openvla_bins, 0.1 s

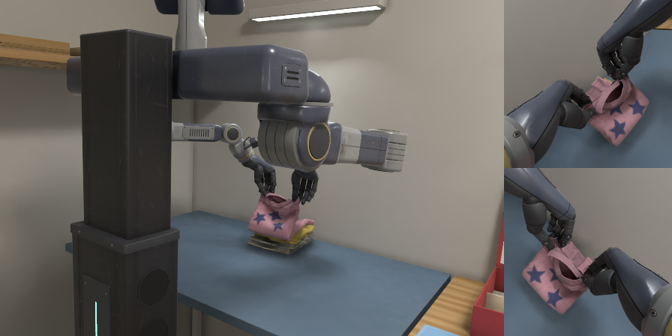R 137 101 1373, -20 96 21, 27 -15 95, 0, tips 17 49 121, 16 61 126, 4 55 124, -13 51 121, -28 53 109. L 45 87 1433, 7 100 1, -84 7 -53, 0, tips 18 -46 121, 21 -61 126, 4 -59 125, -12 -54 122, -27 -55 109. Base. Camera 484, 4 -99 -16

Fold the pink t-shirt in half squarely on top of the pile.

131 129 133 127 128 128 0 128 128 128 128 128 128 128 128 128 128 128 128 128 128 128 131 129 133 128 128 129 0 128 128 128 128 128 128 128 128 128 128 128 128 128 128 128 128 128 128
